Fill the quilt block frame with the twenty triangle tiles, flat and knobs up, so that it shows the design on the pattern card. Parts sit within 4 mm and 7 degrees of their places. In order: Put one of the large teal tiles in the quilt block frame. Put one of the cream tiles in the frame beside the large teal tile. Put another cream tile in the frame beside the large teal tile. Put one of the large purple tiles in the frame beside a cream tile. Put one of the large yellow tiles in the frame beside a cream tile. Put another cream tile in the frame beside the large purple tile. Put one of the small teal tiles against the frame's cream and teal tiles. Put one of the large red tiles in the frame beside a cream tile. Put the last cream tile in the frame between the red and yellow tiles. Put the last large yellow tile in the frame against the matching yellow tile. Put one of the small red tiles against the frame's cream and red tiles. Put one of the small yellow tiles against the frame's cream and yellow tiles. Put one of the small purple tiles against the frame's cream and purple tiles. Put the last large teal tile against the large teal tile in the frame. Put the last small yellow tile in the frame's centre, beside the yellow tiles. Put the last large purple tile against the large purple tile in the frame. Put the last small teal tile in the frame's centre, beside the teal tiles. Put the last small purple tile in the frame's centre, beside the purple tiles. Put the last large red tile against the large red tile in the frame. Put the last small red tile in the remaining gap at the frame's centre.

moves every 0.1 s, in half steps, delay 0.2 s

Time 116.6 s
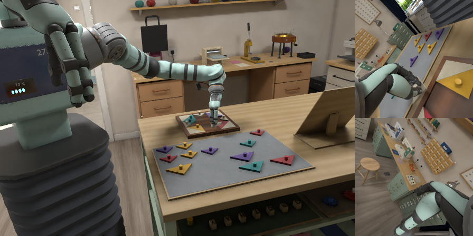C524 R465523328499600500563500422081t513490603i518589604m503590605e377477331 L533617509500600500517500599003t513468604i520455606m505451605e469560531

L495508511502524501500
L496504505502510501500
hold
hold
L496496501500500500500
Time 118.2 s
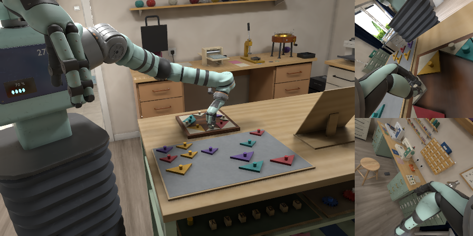C524 R465523328499600500563501422081t513490603i518589604m503590605e377477330 L532626514500600500559501581003t513469605i520455606m505451605e480561524

hold
L499498498
L499496496
L499498496
Lt500496499i499502499m500502499
Lt500498500i500501500m500501500
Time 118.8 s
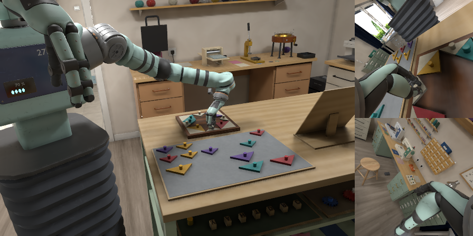C524 R465523328499600500563501422081t513490603i518589604m503590605e377477331 L532626513500600500559500580003t513469605i520455606m505452605e480561524

Lt500501500i500499500m500499500
Li500498500m500498500
Lt500502500i500498500m500498500
Lt500503500i500497500m500497500
Lt499506500i500493500m500494500
Lt499506499i500491499m500496500
Lt499503499i500491499m500499500
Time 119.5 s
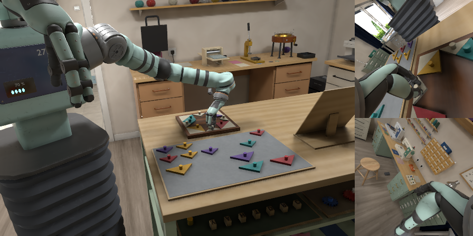C524 R465523328499600500563501422081t513490603i518589604m503590605e377477331 L532626513500600500559500581011t513473605i520452605m505447605e480562524

L498498499i499493500
L498496499i500499500
L496488499t500499500i500502500
L496480499i500503500
L498470501
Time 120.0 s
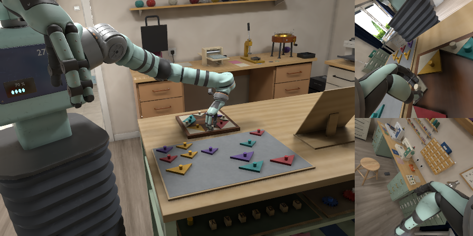C524 R465523328499600500563501422081t513490603i518589604m503590605e377477330 L532626513500600500559500581018t512476604i520444605m505446605e480562524

L496464499
L489468487500502500500
L483476472
L474482453500504500500e476504510
L465488434500506500500t500503500i500498500m500498500
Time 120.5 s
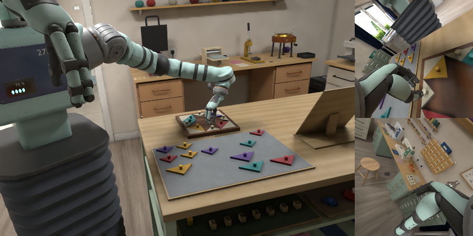C524 R465523328499600500563501422081t513490603i518589604m503590605e377477330 L531619511500600500560500580016t512475604i520446605m505446605e478558527

L457494419498506499500
L451498409498508501500
L451498405498508501500
L451498403498506501500
L451496405498506501500e496526486
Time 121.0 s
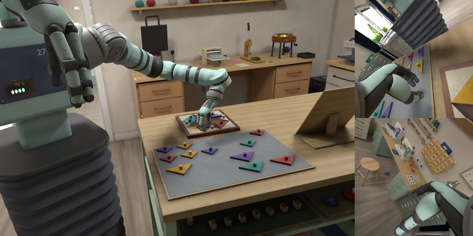C524 R465523328499600500563501422081t513490603i518589604m503590605e377477330 L520617490500600501565499576021t512478604i520444605m505444605e471560530

L451496405498508499500e501530482
L451498405498508499500e509528477
L451498405498508501500e514528473
L451496403498508501500e520530466
L452498405498508499500e521532462
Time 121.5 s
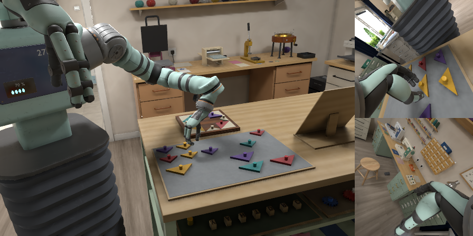C524 R465523328499600500563501422081t513490603i518589604m503590605e377477331 L506617461500600501570499571021t512478604i520444605m505444605e472568524

L457502417498506499500e519532462
L464506431498504501500e515530463
L475510451498504501500
L484510470
L490504485
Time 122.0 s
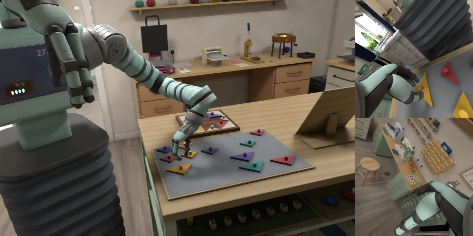C524 R465523328499600500563501422081t513490603i518589604m503590605e377477331 L497619441500600500574500567021t512478604i520444605m505444605e476574516

hold
L498498501500500500500
L498498501
hold
hold
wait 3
